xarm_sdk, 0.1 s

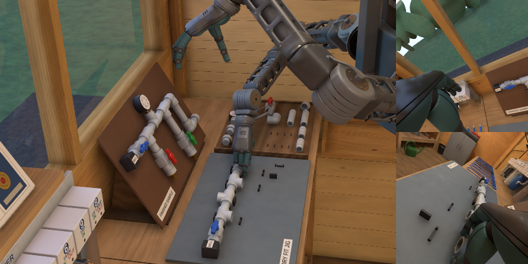R 411 -178 36, 0 0 -100, 33 94 0, 26, tips 15 18 124, 15 75 125, 6 44 73, -10 41 64. L 566 143 554, 0 0 -100, -100 0 0, 96, tips 15 12 123, 21 -106 124, 4 -106 125, -13 -107 122. Base. Camera 686 1536 1107, -6 -88 -47, -99 10 -5
right.set_servo_cartesian([411.0, -178.0, 36.0, 180.0, 0.0, 160.5])
right.set_gripper_position(233)
right.move_thumb(15.1, 18.2, 124.3)
right.move_index(15.3, 75.2, 125.3)
right.move_middle(6.4, 44.0, 72.7)
right.move_ring(-9.9, 40.6, 64.4)
left.set_servo_cartesian([566.5, 142.7, 553.5, 180.0, 0.0, -90.0])
left.set_gripper_position(850)
left.move_thumb(15.1, 12.0, 123.1)
left.move_index(21.1, -105.6, 124.2)
left.move_middle(4.0, -106.2, 125.3)
left.move_ring(-12.6, -106.9, 121.5)
base.move(0.0, 0.0, 0.0)

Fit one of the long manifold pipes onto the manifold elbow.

right.set_servo_cartesian([411.0, -178.0, 41.0, 180.0, 0.0, 160.5])
right.set_gripper_position(235)
right.move_thumb(15.3, 18.5, 124.3)
right.move_index(15.3, 74.5, 125.3)
right.move_middle(6.4, 44.3, 73.2)
right.move_ring(-9.9, 40.6, 64.9)
base.move(0.1, 0.2, 0.0)
